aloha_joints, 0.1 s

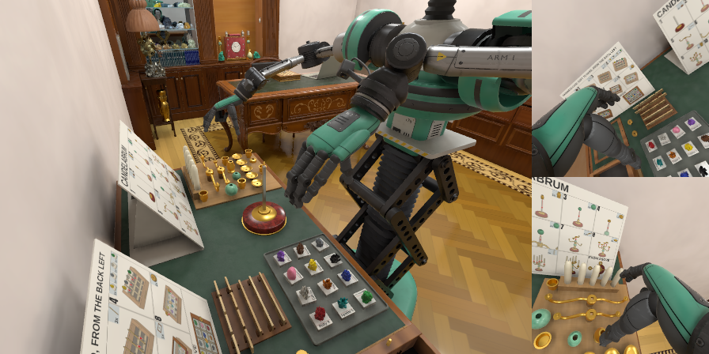R joints 11 77 -21 113 40 -48 71, 503 -372 195, 21 19 -96, 90 -41 11, 96, tips 15 -12 123, 23 106 124, 6 106 125, -10 40 66, -21 39 60. L joints 117 67 -111 119 68 -65 58, 491 234 321, 0 1 -100, -100 0 0, 96, tips 15 12 123, 21 -106 124, 4 -106 125, -13 -107 122, -28 -104 102. Torso joints 338. Base. Camera 734 544 579, -34 -77 -53, -91 41 0
[2.034, 1.175, -1.932, 2.080, 1.184, -1.132, 1.006, 1.00, 0.015, 0.012, 0.123, 0.021, -0.106, 0.124, 0.004, -0.106, 0.125, -0.013, -0.107, 0.122, -0.028, -0.104, 0.102, 0.189, 1.352, -0.373, 1.974, 0.703, -0.846, 1.235, 1.00, 0.015, -0.012, 0.123, 0.023, 0.106, 0.124, 0.006, 0.106, 0.125, -0.010, 0.040, 0.066, -0.021, 0.039, 0.060, 0.338, 0.000, 0.000, 0.000]

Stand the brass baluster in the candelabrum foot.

[2.034, 1.175, -1.933, 2.079, 1.184, -1.132, 1.006, 1.00, 0.015, 0.012, 0.123, 0.021, -0.106, 0.124, 0.004, -0.106, 0.125, -0.013, -0.107, 0.122, -0.028, -0.104, 0.102, 0.152, 1.369, -0.348, 1.969, 0.820, -0.932, 1.376, 1.00, 0.015, -0.012, 0.123, 0.023, 0.106, 0.124, 0.006, 0.106, 0.125, -0.010, 0.040, 0.066, -0.021, 0.039, 0.060, 0.338, 0.000, 0.000, 0.000]
